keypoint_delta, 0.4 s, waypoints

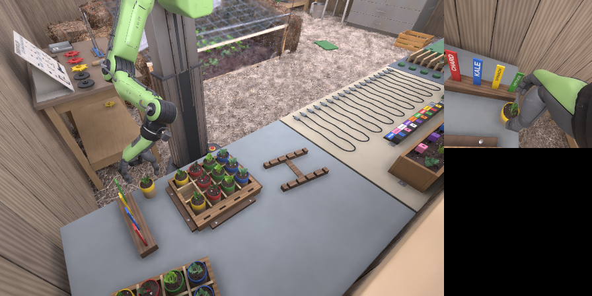R -264 561 460, 5 98 -17, -95 0 -30, 68, tips 15 5 124, 24 88 125, 7 88 125, -10 40 66. Base. Camera 1485, -1 69 72, 100 2 0

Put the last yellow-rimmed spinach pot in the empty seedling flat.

R498512499493500511520500495t500505500i500495500m500495500r500500499 B500500500
